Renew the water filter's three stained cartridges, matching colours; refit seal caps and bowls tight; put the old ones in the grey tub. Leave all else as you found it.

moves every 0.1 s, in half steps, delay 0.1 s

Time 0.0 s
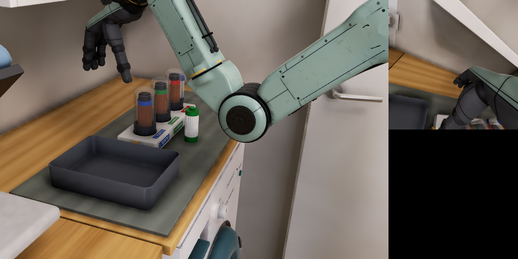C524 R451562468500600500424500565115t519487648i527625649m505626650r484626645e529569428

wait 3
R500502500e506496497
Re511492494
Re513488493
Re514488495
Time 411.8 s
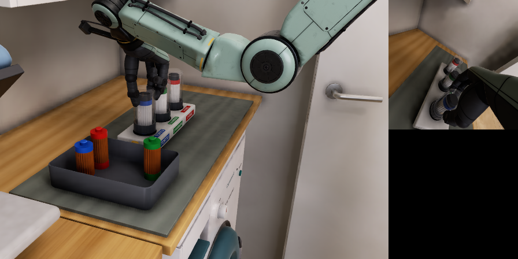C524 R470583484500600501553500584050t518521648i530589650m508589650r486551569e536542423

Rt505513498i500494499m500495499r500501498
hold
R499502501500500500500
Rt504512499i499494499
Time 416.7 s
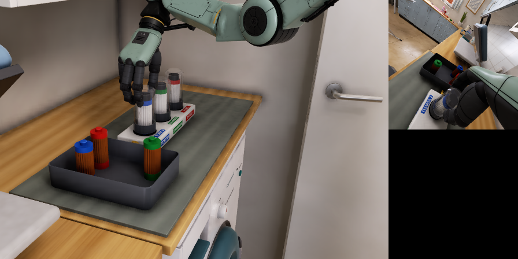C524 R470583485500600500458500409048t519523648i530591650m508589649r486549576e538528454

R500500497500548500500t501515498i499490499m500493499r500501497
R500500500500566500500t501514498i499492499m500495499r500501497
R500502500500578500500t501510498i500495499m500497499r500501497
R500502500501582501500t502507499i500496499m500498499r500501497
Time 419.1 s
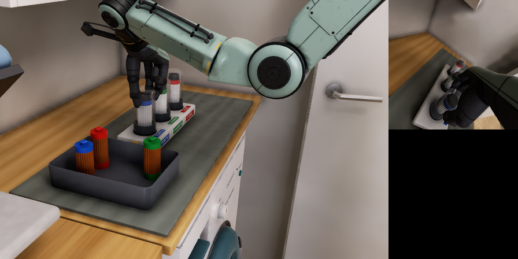C524 R470583484500600500545500589050t518520649i530589650m508589650r486552568e538544422

R496498501500508500500t505510499m500496499
Rt505514498i499494499m500494499
Rt505519497i499491499m500492498
R499500501500500500500r500500499
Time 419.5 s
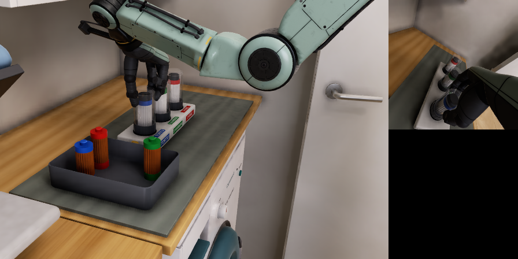C524 R470583484500600501555500583049t520521648i530589650m508589649r486552568e535541423

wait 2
R499500501
Rt503516498i499493499m500493499
R497500500499498499500t501507499i500497499m500497499
R496500501499496499500t500500499i500501500m500501500
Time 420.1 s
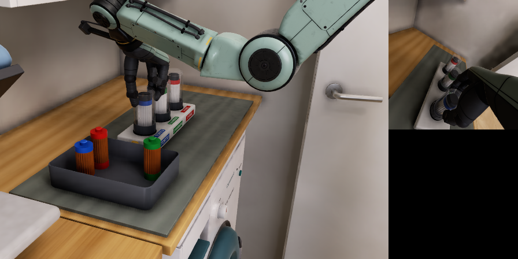C524 R470583484499600501555500583049t520521649i530589650m507589650r486552568e535542423

R496500501499492499500t500499500
R496500501499490499500m500501500
R497500500499482499500t501500500i500501500m500501500
R500500500500470500500t501499500i500502500m500502500
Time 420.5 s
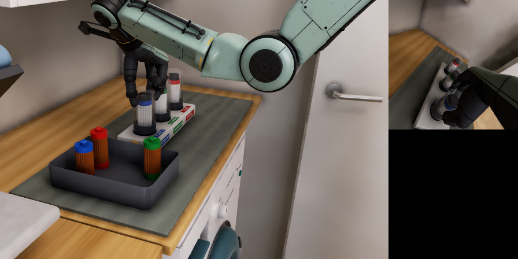C524 R470583485500600500550500586052t519519648i530590650m507591650r486552568e536542423

R500500500500448500500t500495500i500506500m500505500r500499502
R500500500500428500500m501505500r500498506
R503500500500420500500t499498500r500497508
R503500500500420500500r500498508
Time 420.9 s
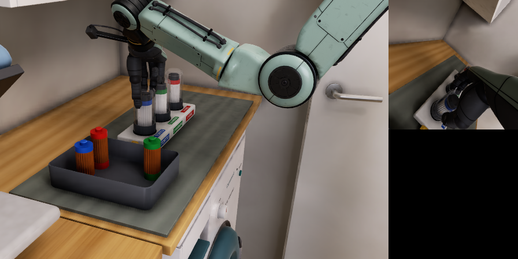C524 R469583485500600500509500600062t520515648i530596650m508596650r486550572e545548420

R501500499501422501500r500499505
R500502500500426503500r500500503
R500502500499428501500r500500502
R501500501500430500500
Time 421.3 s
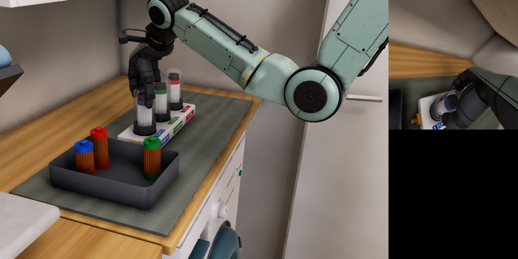C524 R470583485500600500453500588062t519516648i530596650m508597650r486548579e557554419

R501500501499430501500
R500502500499430501500
R500500500499432501500
R501500501499432501500
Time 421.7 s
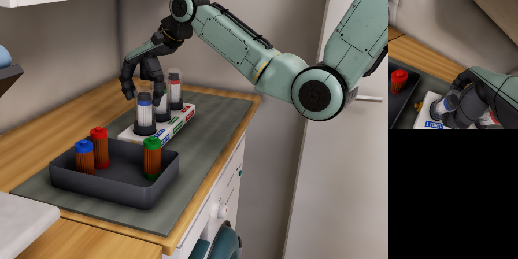C524 R470583484501600500411500546062t519516648i530596650m508597650r486548580e562554424

R501500501499430501500
R500500503499428501500
R499500501497426500500
R500500500499424499500
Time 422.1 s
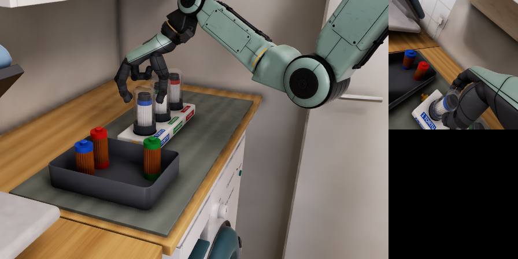C524 R470583485500600501400500501062t519516648i530596650m508597650r486548580e560552430

R500500500499420499500
R501500501497416500500
R500498500497416500500
R500498500499418499500
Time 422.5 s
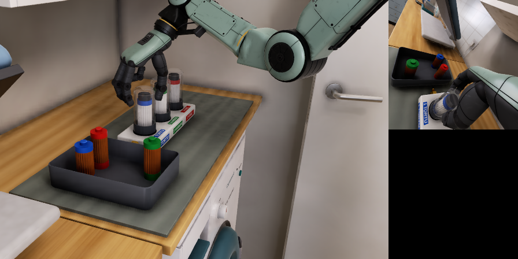C524 R470583485500600501422500437062t519516648i530596650m508597650r486548580e548540446

R500498500499426499500
R500498500499444499500
R501496499499466499500
R501496499499484499500
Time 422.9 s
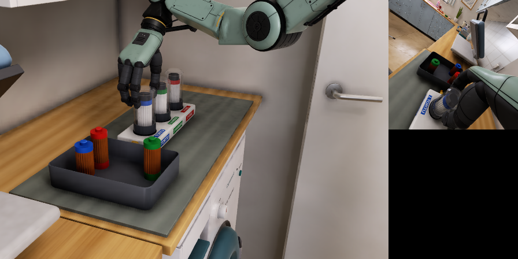C524 R470583485500600500454500411062t519516648i530596650m508597650r486548580e540530452

R500498500500496500500
R500500500
hold
hold
hold
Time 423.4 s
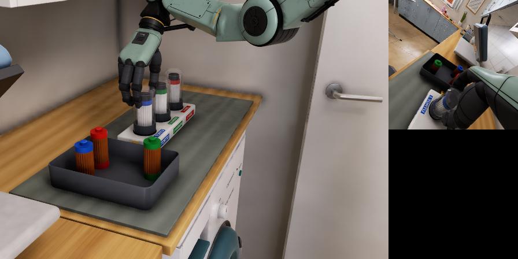C524 R470583485500600500458500409062t519516648i530596650m508597650r486548580e538528453

hold
R500502500
hold
R500500500
hold
Rt500502500i500499500m500499500
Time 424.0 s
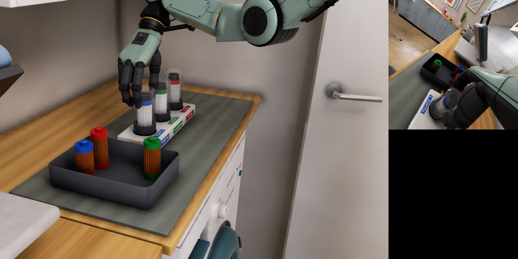C524 R470583485500600500457500410062t519516648i530596650m508597650r486548580e538528453

Rt500505500i500495500m500495500
Rt500505500
Rt500504500i500495500m500495500
Rt500504500i500495500m500495500
Rt500499500i501500500m500495500
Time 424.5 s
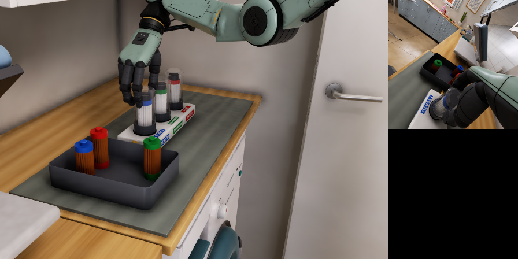C524 R470583485500600500457500410052t519520649i530591650m508591650r486548580e538528453

Rm500499500
Rt501514498i499493499m500495499r500500499
Rt502531494i498485497m500487496r500500497
Rt504543487i498478495m499480493r500500496
R500500500500502500500r500500496
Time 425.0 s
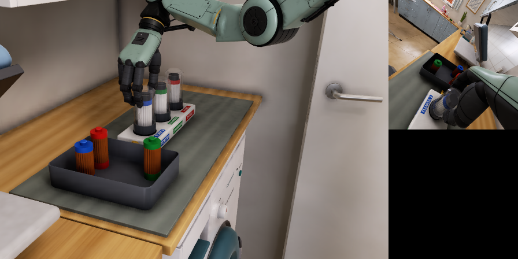C524 R470583485500600500457500410048t519522648i530590650m508588650r486548578e538528453

R500500497500514500500t504542487i498476495m499479493r500500497
R500500497500530500500r500500497
R501500499500552500500r500501497
R500502500500572500500
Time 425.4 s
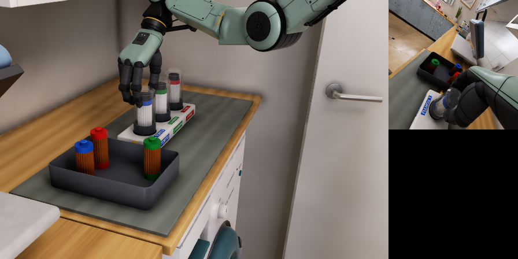C524 R470583485500600500447500415046t518522649i531589650m507587649r486548574e541532452

R499502499500582500500t506543486r500501497
R499500499500584500500
R499500499501582501500i497478494r500501497
R500500497501580501500
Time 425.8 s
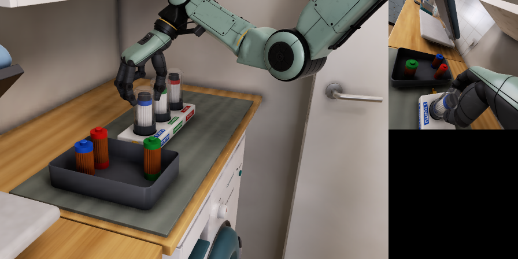C524 R470583485501600500409501458046t518522649i531589650m507587649r486550570e552544441

R499500496501576501500
R497500497501574501500m500481493r500502499
R497500497501572501500
R497500497501572501500
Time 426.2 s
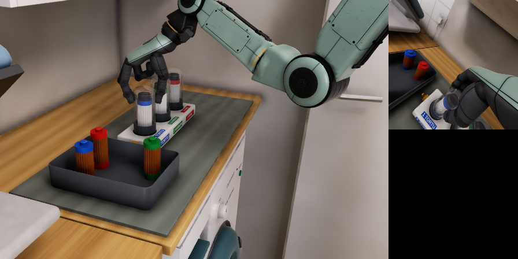C524 R470583485500600499401500516046t518522649i531588650m507587649r486551568e560552429

R496500496501570501500
R494500497501568499500
R494500497501568499500
R494500497503566500500
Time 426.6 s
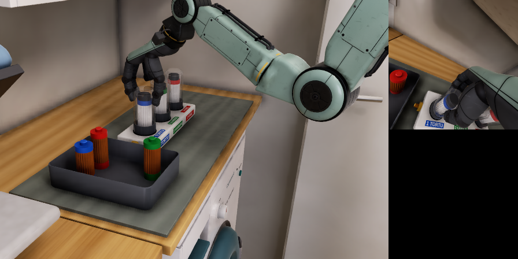C524 R470583485500600499423501564046t517522649i531588650m508587649r486552567e562555421

R494500497503556500500
R494500497500542500500t509544486
R493500498500534500500
R493500498501532499500
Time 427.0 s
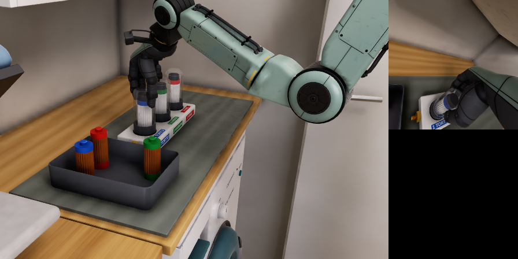C524 R470584485500600499456500590046t516522649i531588650m508587649r486552567e558554419

R493500498501526499500
R493500498501522499500
R493500498500522500500t510544485
R493500498500522500500
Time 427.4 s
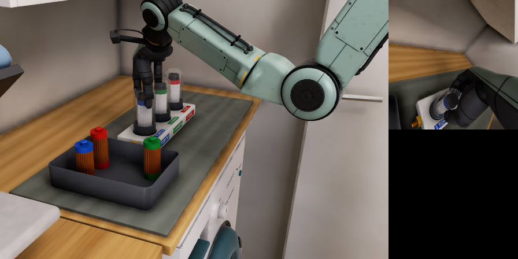C524 R471584485500600500476500597046t517522649i531588650m508587649r486552567e555553419

R493500498500520500500
R493500498501520499500
R492500500501522499500
R492500500500522500500
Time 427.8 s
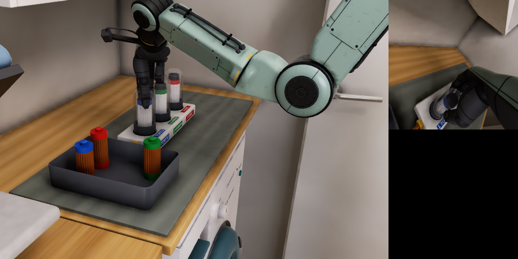C524 R471584485500600500492500600046t518522648i531589650m507587649r486552567e551552419

R492500500500520500500
R492500500500520500500
R492500500500522500500
R492500500500522500500t511544486
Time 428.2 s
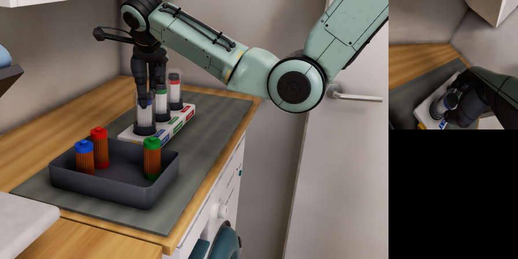C524 R471584485500600500508500600046t517522648i531588650m508587649r486552567e548550419

R492500500501522499500
R493500501501522499500
R493500501500522500500
R493500501500522500500
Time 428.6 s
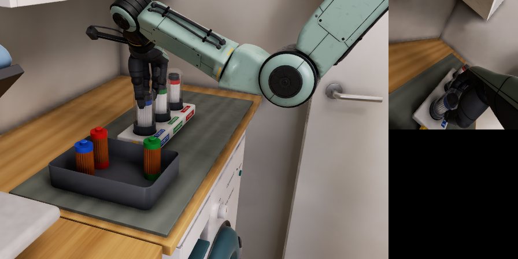C524 R471584484500600500526500597046t516522648i531588650m508587649r486552567e543547421

R493500501500522500500t513544486
R493500501500524500500
R493498501500524500500
R493498501500522500500t515544486m499479493
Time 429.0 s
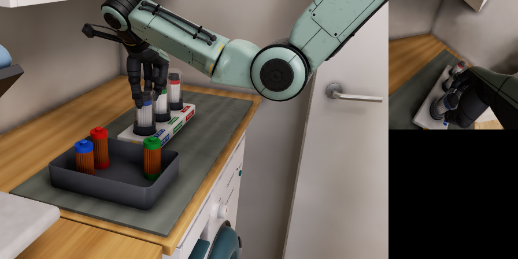C524 R470584484500600500539500592046t515523648i531588650m508588649r486552567e540545422

R493500501500524500500
R493498501500522500500
R493498501499514499500
Rt519544485
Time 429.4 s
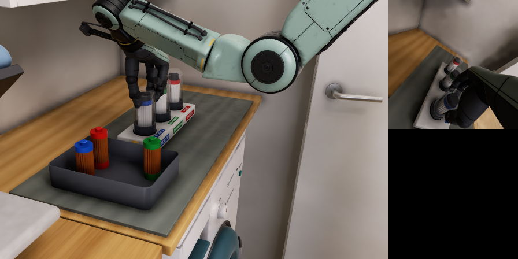C524 R470584484500600500553500585046t513523648i531588650m508588650r486552567e535542423

R500500500500500500500
hold
R497500500500502500500t520544485i496478494
hold
